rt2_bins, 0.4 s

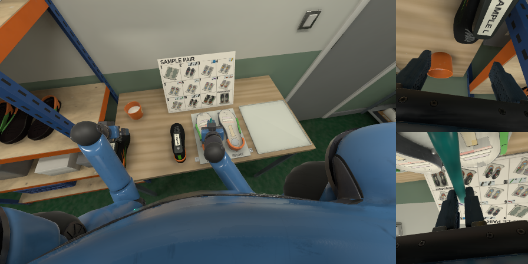R 463 -145 117, 86 -18 -48, 16 98 -8, 15. L 472 309 144, 51 12 -85, -3 99 13, 94. Base. Head -10 60. Camera 95 -12 702, 49 -9 -87, -18 -98 0

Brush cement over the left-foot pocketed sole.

0 116 106 128 133 126 55 254 128 128 128 128 128 128 0 128 128 128 128 128
